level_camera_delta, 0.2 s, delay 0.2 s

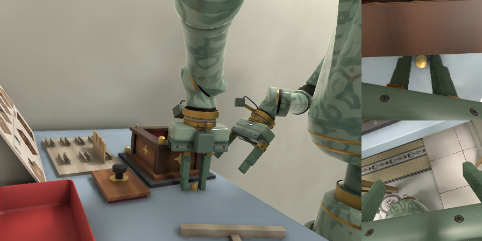R 152 221 697, -58 77 -27, -41 1 91, 110. L 45 219 516, 0 100 0, 97 0 25, 26. Base. Camera 231, 2 18 98, 100 -9 0

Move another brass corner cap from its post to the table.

R500500500 L501490500500500500500 B500500500
